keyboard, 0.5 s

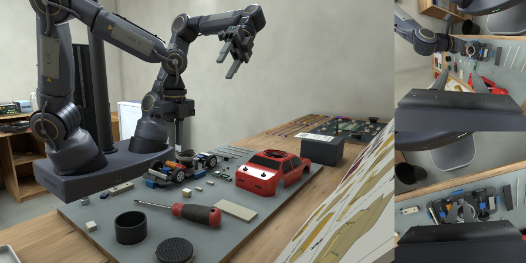R -65 199 715, -1 100 1, 78 0 63, 13. L 85 -10 793, -47 71 -53, 47 71 53, 56. Base. Camera 298, 0 23 97, 100 1 0

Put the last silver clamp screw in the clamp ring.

R> a69 r11 s84 l1 z4
